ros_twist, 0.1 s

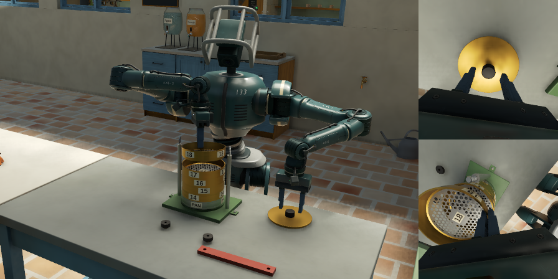R 355 -38 209, 11 4 -99, -90 -42 -12, 3. L 422 301 44, 0 0 -100, -16 -99 0, 55. Base. Camera 1784 342 727, -92 -22 -32, -24 97 3

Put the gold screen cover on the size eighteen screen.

right_twist: {linear: {x: -0.006, y: 0.001, z: -0.056}, angular: {x: 0.00, y: 0.00, z: 0.00}}
right_gripper: {position: 0.000}
left_twist: {linear: {x: 0.003, y: 0.006, z: -0.046}, angular: {x: 0.00, y: 0.00, z: 0.00}}
left_gripper: {position: 0.055}
cmd_vel: {linear: {x: 0.000, y: 0.000}, angular: {z: 0.00}}
